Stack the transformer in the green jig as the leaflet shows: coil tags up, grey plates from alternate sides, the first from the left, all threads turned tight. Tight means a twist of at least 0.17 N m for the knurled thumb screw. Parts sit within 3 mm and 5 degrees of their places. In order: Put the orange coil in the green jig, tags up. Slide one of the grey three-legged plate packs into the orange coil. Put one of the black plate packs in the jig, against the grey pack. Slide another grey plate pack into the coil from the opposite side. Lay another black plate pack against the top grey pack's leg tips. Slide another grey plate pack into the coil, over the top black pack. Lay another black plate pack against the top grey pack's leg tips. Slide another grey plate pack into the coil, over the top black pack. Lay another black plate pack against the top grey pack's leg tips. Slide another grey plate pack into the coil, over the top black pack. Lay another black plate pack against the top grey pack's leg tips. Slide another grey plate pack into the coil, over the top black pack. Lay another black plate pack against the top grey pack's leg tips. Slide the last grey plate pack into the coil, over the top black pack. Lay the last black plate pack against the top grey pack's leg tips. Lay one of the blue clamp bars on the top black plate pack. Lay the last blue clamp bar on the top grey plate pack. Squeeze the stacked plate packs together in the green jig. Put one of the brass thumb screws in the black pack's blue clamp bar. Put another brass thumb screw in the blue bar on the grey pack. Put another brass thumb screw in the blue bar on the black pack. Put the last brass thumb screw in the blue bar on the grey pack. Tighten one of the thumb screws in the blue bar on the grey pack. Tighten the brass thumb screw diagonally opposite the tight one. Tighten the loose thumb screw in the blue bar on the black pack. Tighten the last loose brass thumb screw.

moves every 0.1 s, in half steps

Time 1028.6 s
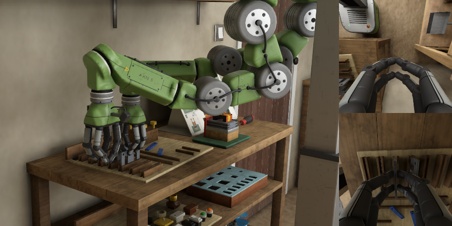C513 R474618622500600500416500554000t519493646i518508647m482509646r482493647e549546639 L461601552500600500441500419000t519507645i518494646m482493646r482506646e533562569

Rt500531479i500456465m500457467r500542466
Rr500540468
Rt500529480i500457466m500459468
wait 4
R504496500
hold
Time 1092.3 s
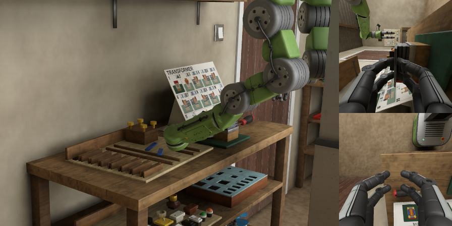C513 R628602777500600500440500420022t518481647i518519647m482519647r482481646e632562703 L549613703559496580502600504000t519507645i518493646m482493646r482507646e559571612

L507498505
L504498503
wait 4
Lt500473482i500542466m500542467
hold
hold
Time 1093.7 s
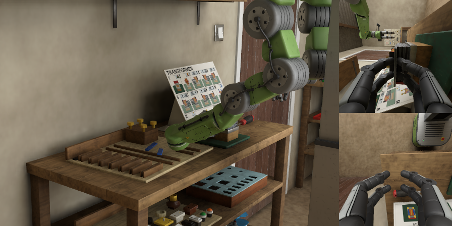C513 R628602777500600500440500420022t518481647i518519647m482519647r482481646e632562703 L549613704559496581502600504003t519509646i518490647m482490647r482509647e560571612

Lt500502499i500499499m500499499r500502499
Lt500508500i500492499m500493499r500509500
Lt500508501i500490500m500490500r500510501
L501498497t500506501i500493500m500493500
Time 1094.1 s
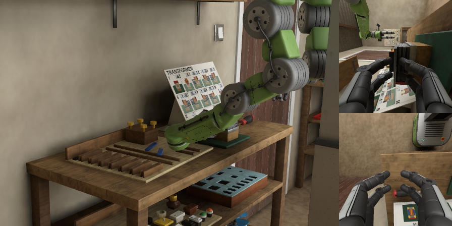C513 R628602777500600500440500420022t518481647i518519647m482519647r482481646e632562703 L550613704559496580502600504016t519516646i518484646m482484646r482516646e560571612

Lt500503501m500497501
L500498496r500501500
L496498493496502502500
L494498488494502505500
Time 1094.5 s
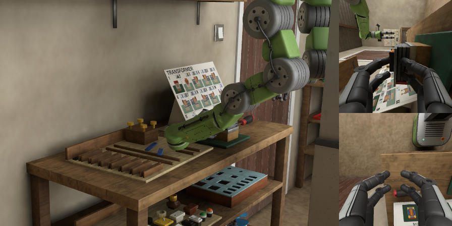C513 R628602777500600500440500420022t518481647i518519647m482519647r482481646e632562703 L549613704560497580502600502022t519519647i518481646m482481647r482519647e560571612

L491498482488500508500
L487496480482500514500
L489496479477500516500
L491498482473500518500
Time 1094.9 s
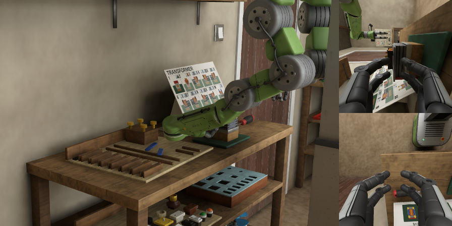C513 R628602777500600500440500420022t518481647i518519647m482519647r482481646e632562703 L547613700559513580493599490022t519519647i518481646m482481647r482519647e563567608

L494500488472502521500
L496500493472502521500
L497500495472500521500
L497500495472500521500
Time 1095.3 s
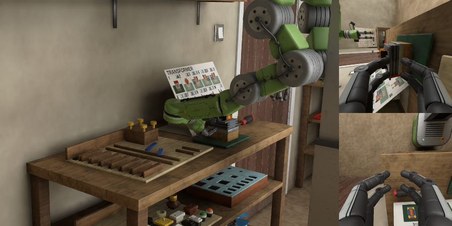C513 R628602777500600500440500420022t518481647i518519647m482519647r482481646e632562704 L545614698555539574477592469022t519519647i518481646m482481647r482519647e566562606

L500500496474500520500
L501500497476500519500
L503500501479500515500
L505500504484500513500
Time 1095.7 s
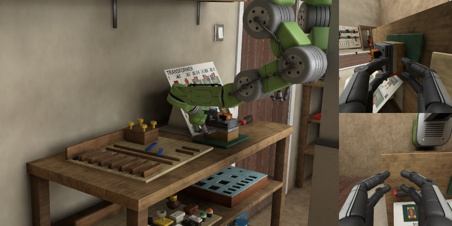C513 R628602777500600500440500420022t518481647i518519647m482519647r482481646e632562704 L545615698549559565465581453022t519519647i518481646m482481647r482519647e568560605

L506500508490500507500
L509498509496500505500
L510498511
L512500510498500501500
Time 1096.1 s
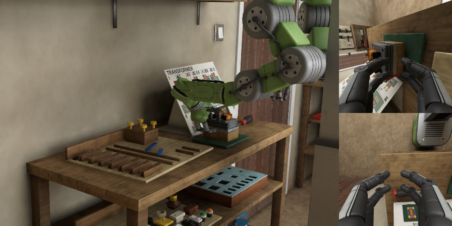C513 R628602777500600500440500420022t518481647i518519647m482519647r482481646e632562704 L547615700546564562462577449022t519519647i518481646m482481647r482519647e569560605

L509500509
L508498507
L506498504
L503498501
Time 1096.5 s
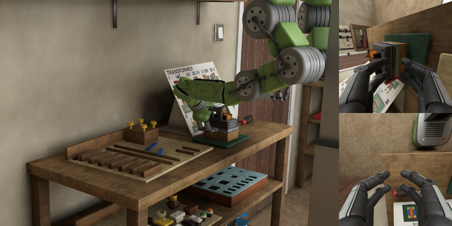C513 R628602777500600500440500420022t518481647i518519647m482519647r482481646e632562704 L548615702546564561462577448022t519519647i518481646m482482647r482519647e568560606

hold
L502500499
hold
Li500500501
L501498497
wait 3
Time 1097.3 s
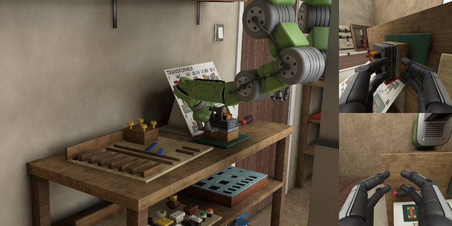C513 R628602777500600500440500420022t518481647i518519647m482519647r482481646e632562704 L548615702546564561462577448022t519519647i518481647m482481647r482519647e569560606

L502498499e498508501
L503498501
L504498503
Le499516503
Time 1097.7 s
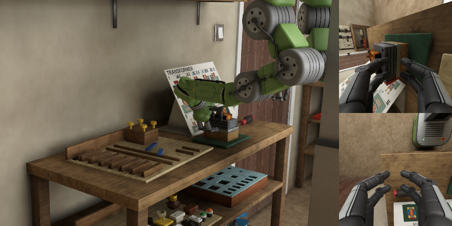C513 R628602777500600500440500420022t518481647i518519647m482519647r482481646e632562704 L549615703546564562462577448021t519519647i518481647m482482647r482519647e569561606

L503500501
hold
hold
Li500499500m500499500
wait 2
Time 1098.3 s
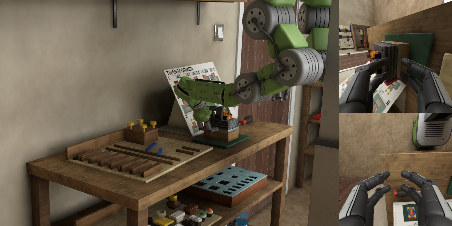C513 R628602777500600500440500420022t518481647i518519647m482519647r482481646e632562704 L549615703546564562462577448021t519519647i518481647m482481647r482519647e569562606

L498496492t500506500i500493500m500494500r500505500
L493490486500502500500t500511500i500486500m500486500r500511500
L479486477499506503500t500515500i500484500m500484500r500515500
L464482469497510504500t500516500i500484500m500483500r500517500
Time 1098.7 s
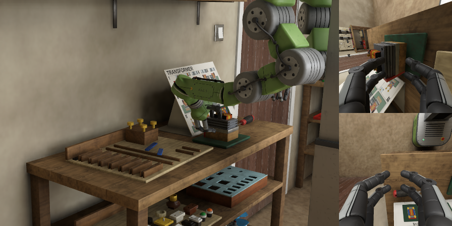C513 R628602777500600500440500420022t518481647i518519647m482519647r482481646e632562704 L546613700547565560459576449049t519532647i518467647m482468647r482531647e568561606

L447482462495518507500t500517500i500484500m500483500r500518500
L430486455493528513500t500517500i500483500m500483500r500519500
L415490452492538515500t500517500i500482500m500482500r500519500
L405496450489542517500t500517500i500482500m500482500r500518500
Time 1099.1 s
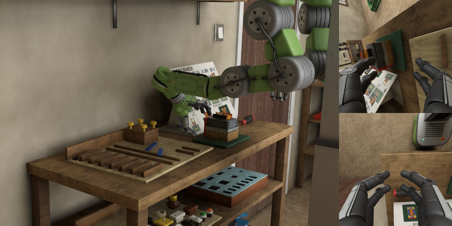C513 R628602777500600500440500420022t518481647i518519647m482519647r482481646e632562704 L530611690553572545442569457092t519554647i518446647m482446647r482554647e558558612

L403496451488544520500t500516500i500482500m500482500r500518500
L404494448489546522500t500514500i500484499m500484499r500516499
L404494448487546522500
L404496448487546522500t500507500
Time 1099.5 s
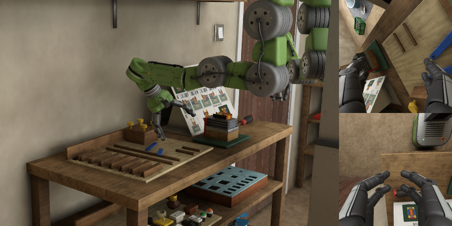C513 R628602777500600500440500420022t518481647i518519647m482519647r482481646e632562703 L508610678552583520421556475126t519571647i518428647m482428646r482572646e541553621

L405496450487544522500t500503499
L405496450489544522500i500499500
L406498449489546522500
L406498449487546522500
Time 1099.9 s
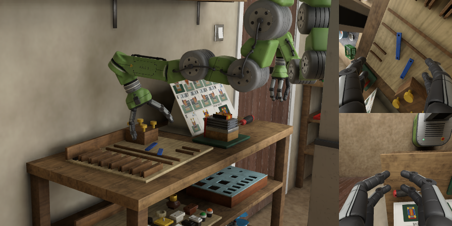C513 R628602777500600500440500420022t518481647i518519647m482519647r482481646e632562703 L487611667542590496409542501126t519573646i518427646m482427646r482573646e527548628

L406500449487544522500
L406502449489544522500
L408508448489546522500
L412514451490544523500e477508507
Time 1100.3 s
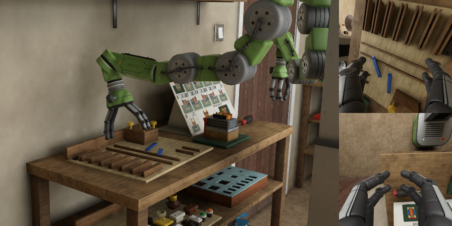C513 R628602777500600500440500420022t518481647i518519647m482519647r482481646e632562703 L466612656525594477409531529126t519573646i518427646m482427646r482573646e518551631

L424518456490540521500
L436520463492536520500
L458520474494526514500
L474514484497516511500
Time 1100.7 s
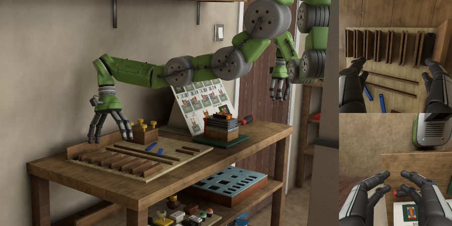C513 R628602777500600500440500420022t518481647i518519647m482519647r482481646e632562703 L453617648509594468415524547126t519573646i518427646m482427646r482573646e515554631

L487506493497508508500
hold
L502500499
hold
hold
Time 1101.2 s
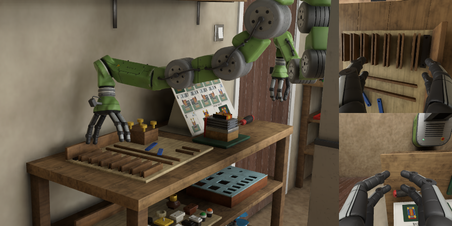C513 R628602777500600500440500420022t518481647i518519647m482519647r482481646e632562703 L452617648506594467416522549126t519573646i518427646m482427646r482573646e516556631

hold
L503500496502502499500
L504500495
L504500495500502500500
L504500495500502500500
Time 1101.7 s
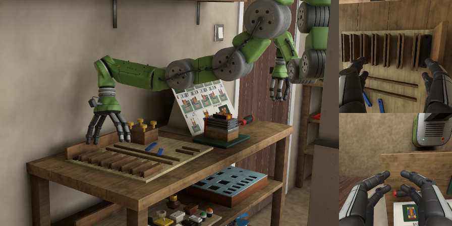C513 R628602777500600500440500420022t518481647i518519647m482519647r482481646e632562703 L452618648506594468416522550126t519573646i518427646m482427646r482573646e517556630

L503500496500502500500
hold
L502498499
hold
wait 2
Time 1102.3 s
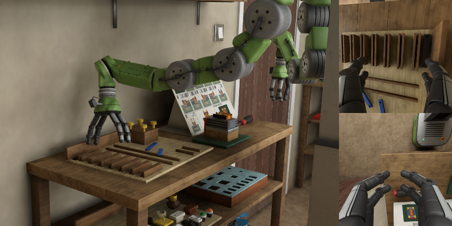C513 R628602777500600500440500420022t518481647i518519647m482519647r482481646e632562703 L452618647505594468417522551126t519573646i518427646m482427646r482573646e517557630

L504496498501492502500t500493500i500506500m500506500r500494500
L504492498500480504500t500487500i500512500m500512500r500488500
L504488500497464508500t500488500i500512500m500512500r500488500
L506484504496452513500t500491500i500511500m500512500r500488500
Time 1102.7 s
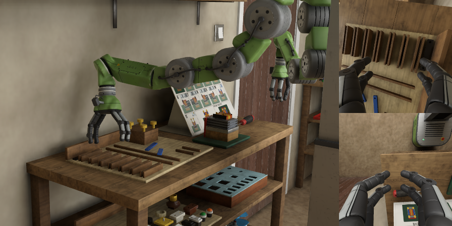C513 R628602777500600500440500420022t518481647i518519647m482519647r482481646e632562703 L453616648507594468407518532105t519560646i518439647m482440647r482560647e516555630

L512482505495438516500t500495500i500512500m500512500r500488500
L514484506495430516500t500496500i500512500m500512500r500488500
L515484508495426516500t500495500i500512500m500512500r500488500
L518486509493424517500t500493500i500512500m500512500r500488500
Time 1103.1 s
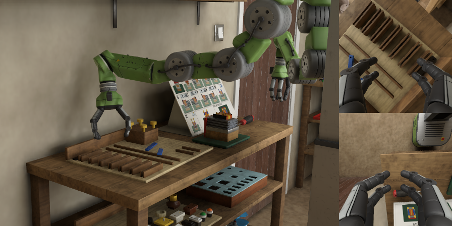C513 R628602777500600500440500420022t518481647i518519647m482519647r482481646e632562703 L456613650512594469402506479084t519553646i518454647m482454647r482546647e516550631

L521490510493426517500t500492500i500512500m500512500r500488500
L522492511493426517500t500491500i500512500m500512500r500488500
L522494511495424516500t500490500i500512500m500512500r500488500e504492500
L522494511496424518500t500491500i500512500m500512500r500488500e508500498
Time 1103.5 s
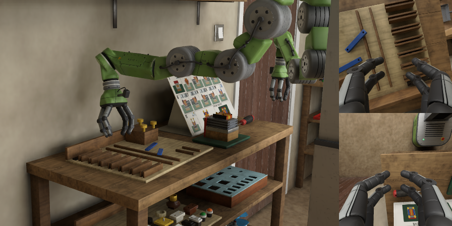C513 R628602777500600500440500420022t518481647i518519647m482519647r482481646e632562703 L461612653516595473430492429057t519542646i518468647m482469647r482531647e517546632

L521496510494426519500t500489500i500512500m500512500r500488500e510504497
L523496510493426517500t500488500i500505500m500505500r500495500
L523500510495424516500t500488500i500506500m500505500r500495500e512502496
Re499502503 L522498511495424516500t500488500m500504500e515508494
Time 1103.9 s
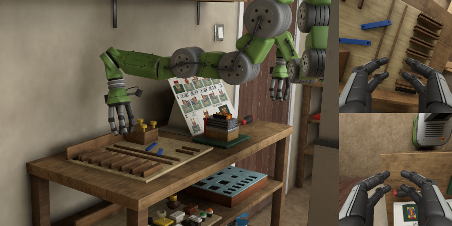C513 R628602777500600500440500420022t518481647i518519647m482519647r482481646e632561703 L465611656517596478481481404034t519527647i518478647m482478647r482522647e520547630

L522498511495426516500t500497499i500507498m500507498r500493498
L522500511495426516500t500488496i500522492m500522492r500478492e520506494
Re499502503 L523502510493424517500t500497500i500500501m500500501r500500501e521510494
L523500510493424517500t500492498i500508497m500508497r500492497
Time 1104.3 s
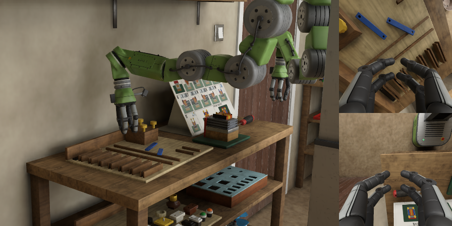C513 R628602777500600500440500420022t518481647i518519647m482519647r482481646e632562703 L470611659515597483539478411014t519518645i518488645m482488644r482512644e525549629

L522500511494426519500t500502502i500489503m500489503r500511503
L522502511496426518500m500492502e524510494
L523502510495424516500e522516495
L523502510493424517500
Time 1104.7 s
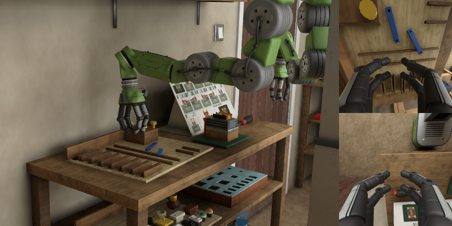C513 R628602777500600500440500420022t518481647i518519647m482519647r482481646e632562704 L474612662511598486580483442022t519519646i518481646m482481646r482519646e531550628

L522504511493426517500
L522506513496426518500
L522506511496426518500
L522506511493426517500e519510502
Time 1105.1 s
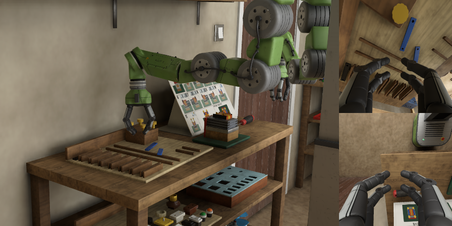C513 R628602777500600500440500420022t518481647i518519647m482519647r482481646e632562704 L479613665505599486600495503024t519519646i518480646m482480646r482520646e537550627

L519508511493424517500e516514505
L519512511494424519500
L516512510494426519500
Re500498500 L515516508495428516500e508510507
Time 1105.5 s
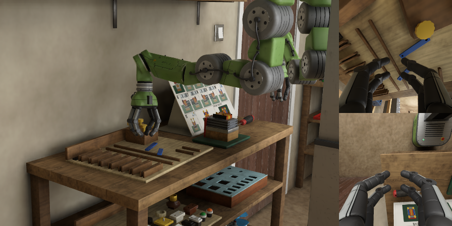C513 R628602777500600500440500420022t518481647i518519647m482519647r482481646e632562704 L483616668500598482582510557024t519519646i518480646m482480646r482520646e540551628

L512516505497434515500e505512506
L508516503496444513500e504504507
L504510500497460511500e501498506
L504506498498474505500e500498504
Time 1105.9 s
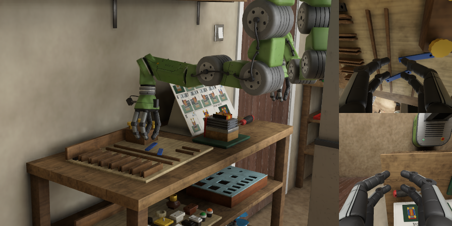C513 R628602777500600500440500420022t518481647i518519647m482519647r482481646e632562703 L484619669498598479554518582024t519519646i518480646m482480646r482520646e541553629

L502502499499488503500
L501500497
hold
hold
hold
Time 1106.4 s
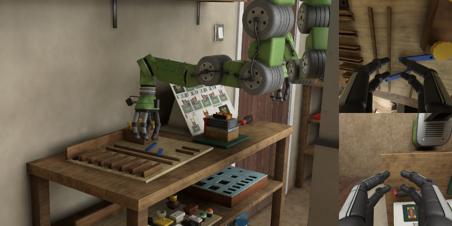C513 R628602777500600500440500420022t518481647i518519647m482519647r482481646e632562703 L484619669498598479551519584024t519519646i518480646m482480646r482520646e541553629

L498494496501508497500t500507500i500494500m500494500r500506500
L492486493499518494500t500512500i500489500m500488500r500511500
L484478486499530489500t500516500i500484500m500484500r500516500
L474474480500542487500t500517500i500482500m500482500r500518500
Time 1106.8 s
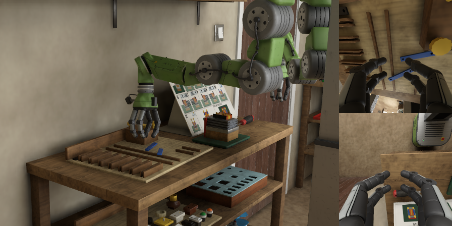C513 R628602777500600500440500420022t518481647i518519647m482519647r482481646e632562703 L482617668500598479563517576046t519531647i518470646m482470647r482530646e540551630

L462472474498554483500t500517500i500482500m500482500r500518500
L454476467499564480500t500517500i500482500m500482500r500518500
L450482463498566479500t500517500i500482500m500482500r500518500
L447488462498566479500t500516500i500482500m500482500r500518500
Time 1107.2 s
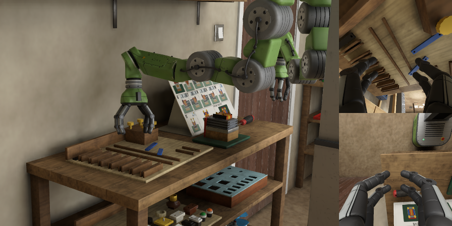C513 R628602777500600500440500420022t518481647i518519647m482519647r482481646e632562703 L472612661504597476592506540091t519554647i518447647m482447647r482553647e532549630

L445494463499566480500t500515500i500482500m500482500r500518500
L447500462497566481500t500514500i500486500m500485500r500514500
L450506463497566481500
L451512467499564480500i500497500r500503500
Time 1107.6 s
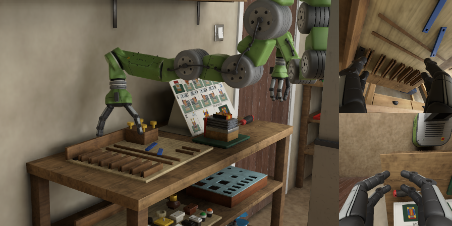C513 R628602777500600500440500420022t518481647i518519647m482519647r482481646e632562703 L460612653507596472599490490126t519572647i518428647m482427647r482572647e522548631

L459518472500558482500
L470522477500550487500
L481520485498536492500
L492514493500522496500
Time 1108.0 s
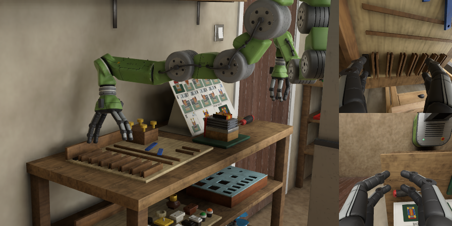C513 R628602777500600500440500420022t518481647i518519647m482519647r482481646e632562703 L453617648507594468587478455126t519573647i518427647m482426647r482573647e516549631

Re499498503 L498506496e498514501
L501500497500504500500
hold
L502498499
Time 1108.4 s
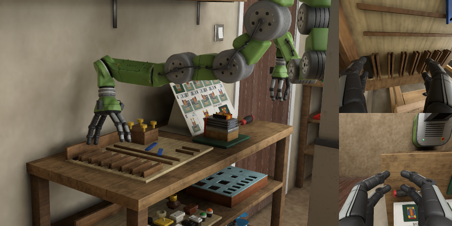C513 R628602777500600500440500420022t518481647i518519647m482519647r482481646e632562703 L452617648507594468584477451126t519573647i518427647m482426647r482573647e516551631

hold
hold
hold
L502502499
L502508499
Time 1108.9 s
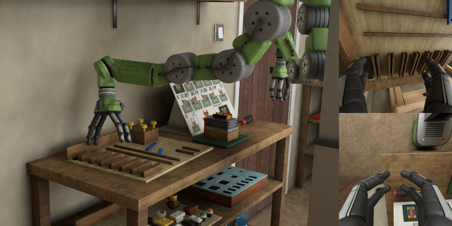C513 R628602777500600500440500420022t518481647i518519647m482519647r482481646e632562703 L453618648507594468584477451126t519573647i518427647m482426647r482573647e516551631

L504514498501500502500
L503520496
L503522496
L502520499501498502500
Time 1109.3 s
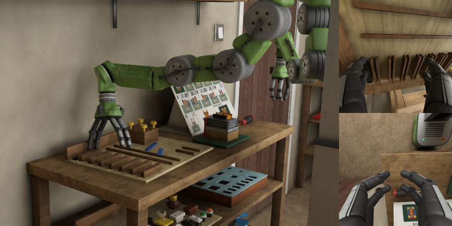C513 R628602777500600500440500420022t518481647i518519647m482519647r482481646e632562703 L453622648506594468584478451126t519573647i518427647m482426647r482573647e516553631

L502514499
L501510497
L500506496
L499502494
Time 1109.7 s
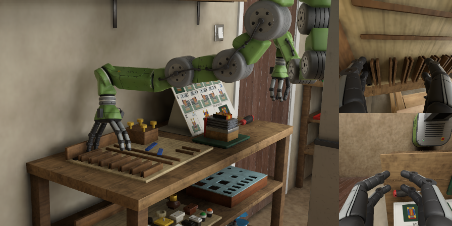C513 R628602777500600500440500420022t518481647i518519647m482519647r482481646e632562703 L452625648506595468585479452126t519573647i518427647m482426647r482573647e516554631

L496502488
L494502483
L489502479
L486502473
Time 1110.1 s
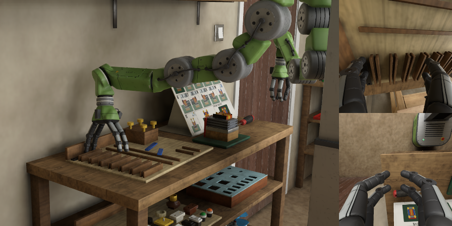C513 R628602777500600500440500420022t518481647i518519647m482519647r482481646e632562703 L450625645505595469585479451126t519573647i518426646m482426647r482573647e515554630

L484500468
L483500466
L483500466
L484500468i500502501
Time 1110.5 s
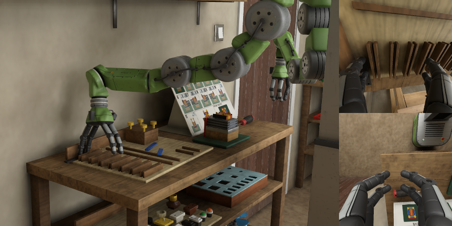C513 R628602777500600500440500420022t518481647i518519647m482519647r482481646e632562703 L446625638505595469585479451126t519573647i518426646m482426647r482573647e513554627

L484500468
L484500470i500503501
L486502473
L489500479
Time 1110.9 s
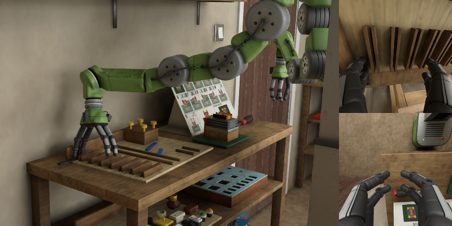C513 R628602777500600500440500420022t518481647i518519647m482519647r482481646e632562703 L442625633505595469585479451126t519573647i518427646m482426647r482573647e510553624

L494498485
L498494492
L502490495
L503486496
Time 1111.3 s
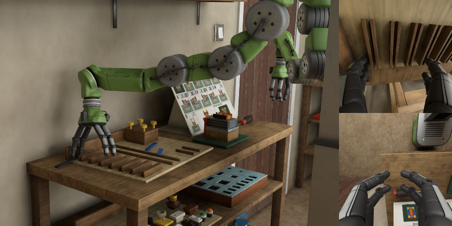C513 R628602777500600500440500420022t518481647i518519647m482519647r482481646e632562703 L442624631506595468585479451126t519573647i518428647m482426647r482573647e509552623

L502486499i500499500
L503486501
hold
hold
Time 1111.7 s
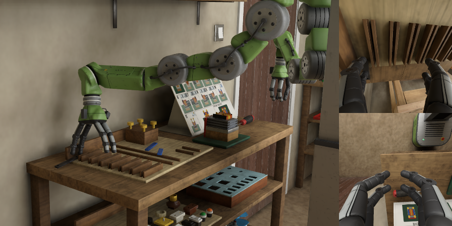C513 R628602777500600500440500420022t518481647i518519647m482519647r482481646e632562703 L442622631506595468585479452126t519573647i518427647m482426647r482573647e510552624

hold
L501492497t500495500i500505500m500505500r500494500
L502486499500502500500t500489500i500510500m500511500r500489500
L503478501502508499500t500489499i500511499m500510499r500489499
L505474504501516497500t500491499i500510499m500510499r500489499
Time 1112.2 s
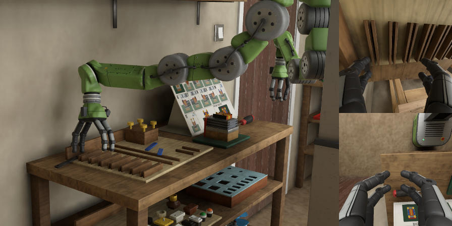C513 R628602777500600500440500420022t518481647i518519647m482519647r482481646e632562703 L442620631505595468584479450114t519565647i518435647m482435647r482564647e510551623

L506474512501528497500t500494500i500510500m500510500r500489500
L508476520502542495500t500495500i500512500m500511500r500487500
L511482526503556492500t500495500i500512500m500512500r500487500
L510488529503566492500t500493500i500511500m500511500r500488500
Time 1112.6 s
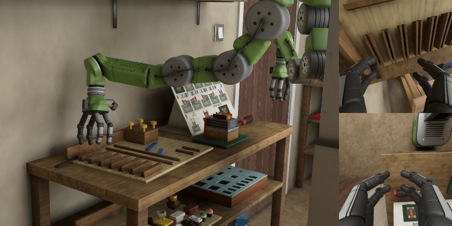C513 R628602777500600500440500420022t518481647i518519647m482519647r482481646e632562703 L443614636499595469563477426089t519555647i518451647m482450647r482548646e514554624

L511490530503570492500t500492500i500512500m500511500r500488500
L509490531503570492500t500491500i500512500m500512500r500488500
L509492531503570492500t500491500i500512500m500512500r500488500
L509490531504572494500t500491500i500512500m500512500r500488500
